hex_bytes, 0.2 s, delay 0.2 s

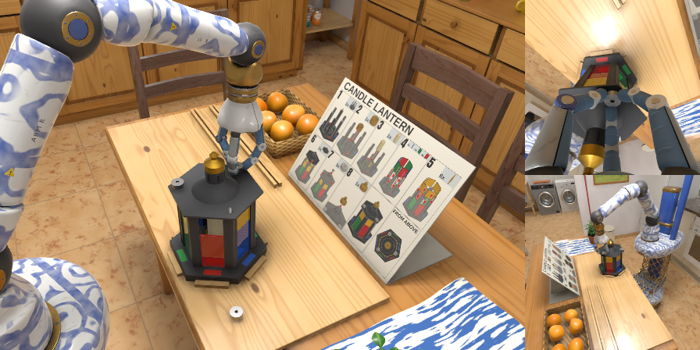R -38 560 759, -6 99 -9, 76 -1 -65, 19, tips 0 -17 146, 14 9 145, -16 7 146. Base. Camera 763, 2 61 79, 100 -3 0

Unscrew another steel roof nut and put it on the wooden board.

7FD7F48038188102CFF8D80080080080C80C80B7FF80C80C800800800
